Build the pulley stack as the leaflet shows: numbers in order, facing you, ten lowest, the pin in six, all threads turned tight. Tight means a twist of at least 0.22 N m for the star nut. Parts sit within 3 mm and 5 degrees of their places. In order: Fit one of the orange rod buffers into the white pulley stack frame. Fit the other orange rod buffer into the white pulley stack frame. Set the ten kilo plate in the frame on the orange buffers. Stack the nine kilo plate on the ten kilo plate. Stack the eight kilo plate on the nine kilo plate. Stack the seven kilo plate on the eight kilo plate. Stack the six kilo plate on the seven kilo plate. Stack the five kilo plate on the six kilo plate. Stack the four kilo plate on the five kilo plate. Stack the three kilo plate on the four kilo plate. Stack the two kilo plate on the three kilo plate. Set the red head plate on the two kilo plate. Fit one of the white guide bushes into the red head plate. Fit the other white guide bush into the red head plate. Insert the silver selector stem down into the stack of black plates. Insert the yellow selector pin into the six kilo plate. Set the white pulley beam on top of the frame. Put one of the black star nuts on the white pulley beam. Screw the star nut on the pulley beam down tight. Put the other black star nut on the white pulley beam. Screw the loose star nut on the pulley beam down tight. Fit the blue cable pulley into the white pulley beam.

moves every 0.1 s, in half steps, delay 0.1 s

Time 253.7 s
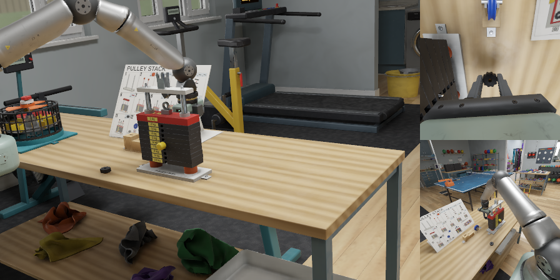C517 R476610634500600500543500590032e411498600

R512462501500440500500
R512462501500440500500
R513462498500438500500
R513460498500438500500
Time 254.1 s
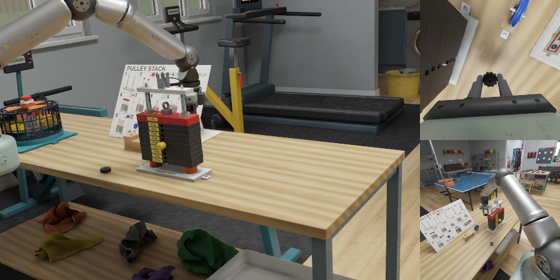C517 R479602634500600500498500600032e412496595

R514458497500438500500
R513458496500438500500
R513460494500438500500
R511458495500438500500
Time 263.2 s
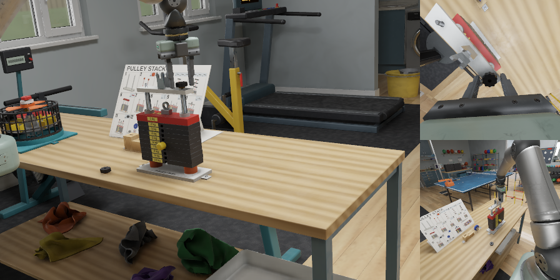C517 R475560596500600500590500543046e393467581

R500500500501388502500
R499500498501388502500
R500500500500386500500
R500500500500386500500
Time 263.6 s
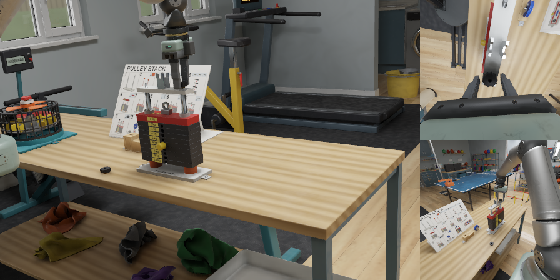C517 R475560596500600500515500599046e395467573

R500500500500386500500
R500500500500386500500
R500500500500386500500
R500502500500388500500e510508466
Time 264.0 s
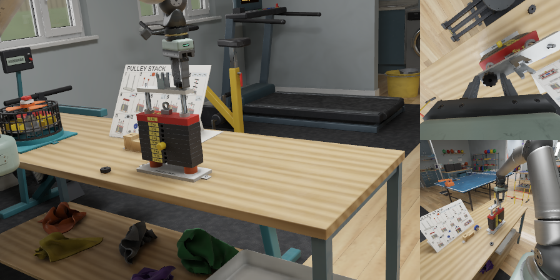C517 R475560596500600500443500582046e396468569

R500502500500388500500
R499500498500386500500
R500500500500386500500
R500500500500386500500
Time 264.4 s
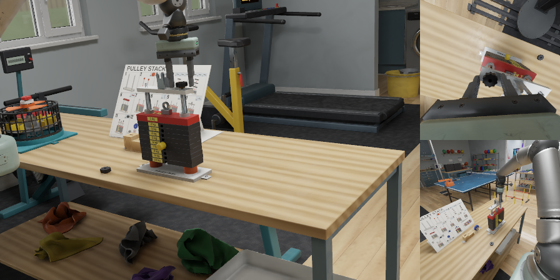C517 R475560596500600500401500510046e398469562

R500500500500386500500
R500500500500386500500
R500500500500388500500e512518465
R500500500500388500500
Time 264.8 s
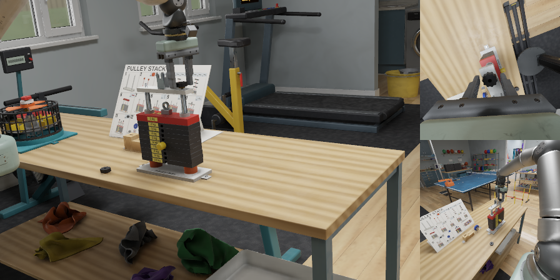C517 R475560596500600500428500431046e400472556

R500500500500386500500
R500500500500390500500
R500500500500408500500
R500500500500432500500
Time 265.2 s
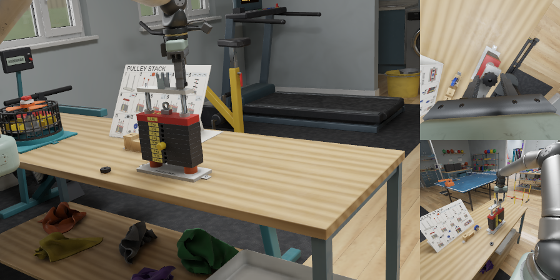C517 R475560596500600500509500400046e402477548

R501500502500464500500
R500502500500488500500
hold
R500500500
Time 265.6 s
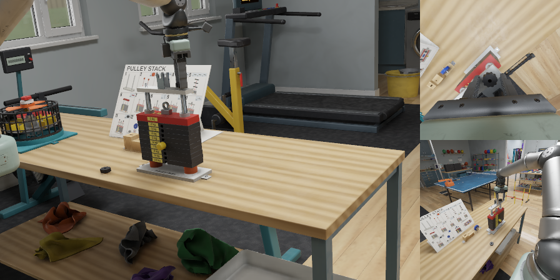C517 R475560596500600500526500403046e403478547

R500500500500500500460
R500500500500500500460
R500500500500500500460
R500500500500502500490
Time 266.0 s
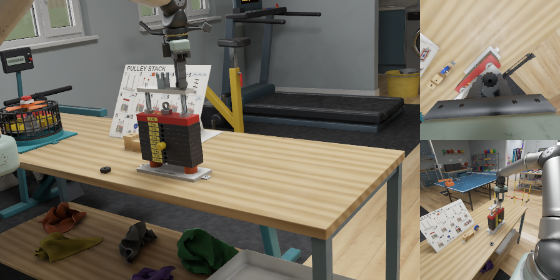C517 R475560596500600500526500403032e403478547

R500500500500506500490
R500500500500526500490
R500500500500550500500
R500500500500578500500e494488514
